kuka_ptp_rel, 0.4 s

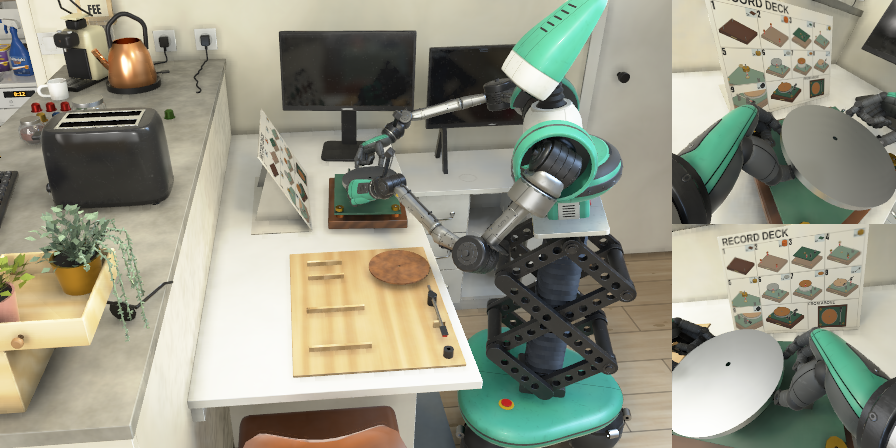R joints 68 69 -73 89 119 -31 6, 589 -254 110, -1 68 -73, 100 4 2, 32, tips 8 14 124, 15 78 125, 7 44 73, -10 41 65, -21 39 59. L joints 40 14 -41 95 30 -50 62, 578 -89 104, 3 -75 -66, -100 -3 -2, 31, tips 11 -15 124, 14 -78 125, 6 -44 73, -10 -41 64, -21 -40 58. Torso joints 206. Base. Camera 264 1716 1034, 19 -85 -49, -98 -21 -2

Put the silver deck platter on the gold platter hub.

R: PTP_REL {A1 -0.11, A2 -0.05, A3 0.06, A4 -0.17, A5 0.17, A6 -0.03, A7 -0.25}
R: GRIP(30.0)
L: PTP_REL {A1 0.31, A2 0.08, A3 -0.14, A4 -0.66, A5 0.84, A6 0.67, A7 -0.91}
L: GRIP(30.2)
